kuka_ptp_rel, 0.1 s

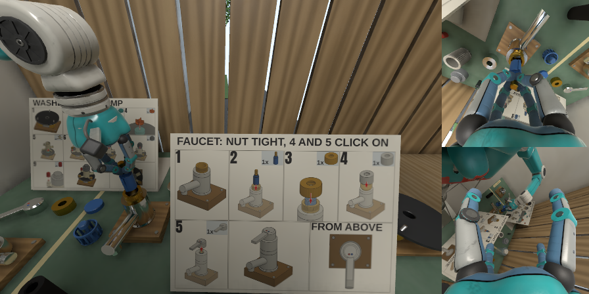R joints 57 45 -9 117 123 -82 58, 322 -103 559, -23 87 -43, 93 33 18, 126, tips 0 -73 123, 72 0 123, 0 72 123, -72 0 123. L joints 52 75 -69 134 -113 79 -102, 330 301 194, 10 4 -99, -99 -9 -10, 5, tips 0 6 122, 8 0 122, 0 -12 124, -9 0 122. Torso joints 579. Base. Camera 161 30 396, 81 28 -52, 33 -94 0

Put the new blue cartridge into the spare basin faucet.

L: PTP_REL {A1 -0.37, A2 -0.35, A3 -0.26, A4 -0.09, A5 -0.66, A6 -0.11, A7 0.23}
L: GRIP(0.0)
